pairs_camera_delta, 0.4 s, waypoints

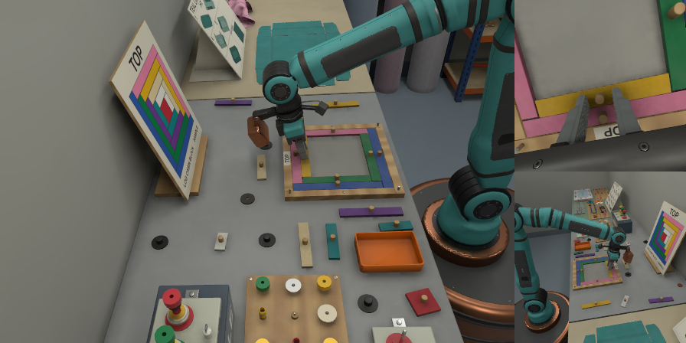R 126 -57 1149, 32 70 63, -2 67 -74, 30. Camera 767, -6 -74 -67

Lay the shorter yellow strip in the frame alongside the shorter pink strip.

position x=+0 y=-19 z=-13 rotation rx=+0.2 ry=+0.4 rz=+0.7
